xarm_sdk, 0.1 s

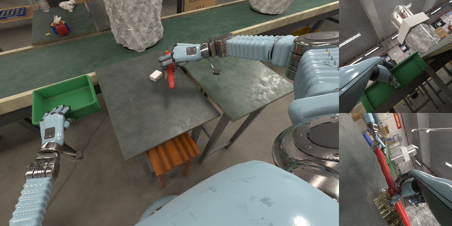R 627 -303 870, 51 5 -86, 30 93 23, 32, tips 16 67 127, 26 115 128, 7 115 128, -10 63 58, -22 62 51. L 631 189 771, 56 -17 -81, -79 17 -59, 0, tips 17 -79 124, 24 -98 128, 6 -95 126, -11 -93 122, -28 -96 106. Camera 123 -33 1299, 51 -27 -82, -46 -89 0
right.set_servo_cartesian([626.8, -302.5, 869.6, 164.9, 27.2, 155.0])
right.set_gripper_position(252)
right.move_thumb(16.4, 66.5, 126.5)
right.move_index(26.1, 115.0, 127.7)
right.move_middle(6.9, 115.2, 128.1)
right.move_ring(-9.9, 63.4, 58.1)
right.move_little(-22.1, 62.3, 50.7)
left.set_servo_cartesian([630.6, 188.7, 771.0, -144.2, -2.3, -103.8])
left.set_gripper_position(3)
left.move_thumb(16.7, -79.4, 124.3)
left.move_index(24.3, -97.6, 127.8)
left.move_middle(6.3, -94.8, 126.1)
left.move_ring(-10.9, -93.4, 122.4)
left.move_little(-27.6, -96.3, 106.3)

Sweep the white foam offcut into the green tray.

right.set_servo_cartesian([626.6, -302.5, 870.6, 164.9, 27.3, 154.9])
right.set_gripper_position(137)
right.move_thumb(17.2, 81.4, 123.6)
right.move_index(24.5, 101.0, 124.7)
right.move_middle(6.7, 101.5, 124.4)
right.move_ring(-10.3, 63.9, 58.0)
right.move_little(-21.4, 62.2, 50.3)
left.set_servo_cartesian([629.6, 181.3, 741.7, -143.8, -2.1, -103.7])
left.set_gripper_position(0)
left.move_thumb(16.7, -88.5, 121.3)
left.move_index(22.9, -88.3, 124.1)
left.move_middle(6.2, -93.2, 125.1)
left.move_ring(-11.0, -93.8, 122.3)
left.move_little(-26.7, -94.3, 104.5)
